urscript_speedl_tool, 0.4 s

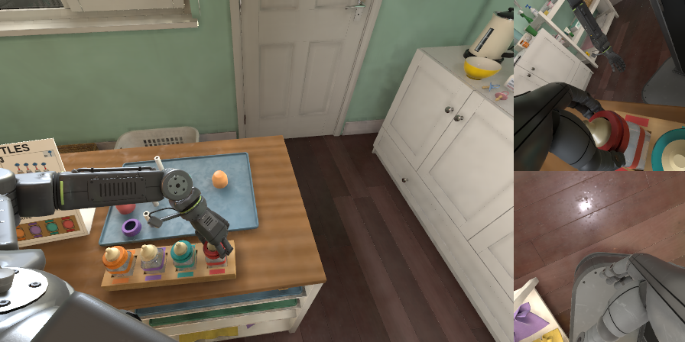R 273 964 -49, -46 56 69, 22 83 -52, 81, tips 13 -10 103, 18 89 104, 3 90 105, -11 90 102, -24 88 86. L -107 602 284, 0 100 1, -83 -1 55, 47, tips 16 -9 104, 20 -68 105, 5 -68 105, -9 -36 47, -18 -35 43. Base. Head 22 48. Camera 1469, 0 74 67, 100 0 0

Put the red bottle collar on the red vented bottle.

speedl(in_tool([0.000, 0.000, 0.000, 0.00, 0.00, 0.00]), a=5) # right
rq_move(0) # right
set_thumb([0.000, 0.000, 0.000]) # right
set_index([0.000, 0.000, 0.000]) # right
set_middle([0.000, 0.000, 0.000]) # right
set_ring([0.000, 0.000, 0.000]) # right
set_little([0.000, 0.000, 0.000]) # right
speedl(in_tool([-0.007, -0.010, -0.004, 0.01, -0.05, 1.61]), a=5) # left
rq_move(154) # left
set_thumb([0.000, 0.000, 0.000]) # left
set_index([0.000, 0.000, 0.000]) # left
set_middle([0.000, 0.000, 0.000]) # left
set_ring([0.000, 0.000, 0.000]) # left
set_little([0.000, 0.000, 0.000]) # left
set_base([0.000, 0.000, 0.000])
set_head([0.00, 0.00])
